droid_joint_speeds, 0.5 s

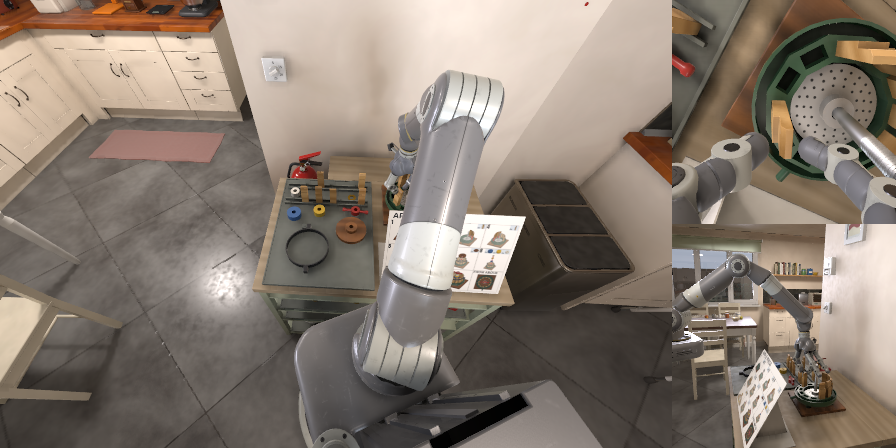R joints 38 46 9 87 -28 52 47, 587 -351 161, 1 -8 -100, 11 -99 8, 23, tips 0 -24 176, 30 123 159, 0 22 178, -30 116 165. Torso joints 828. Base. Camera 9 131 908, 55 -20 -81, -34 -94 0

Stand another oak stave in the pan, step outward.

[-0.16, -0.17, 0.13, -0.22, -0.14, 0.47, -0.43, 0.84, 0.000, 0.000, 0.000, 0.000, 0.003, -0.001, 0.000, 0.002, 0.000, 0.000, 0.010, -0.008, -0.001, 0.000, 0.000, 0.000]
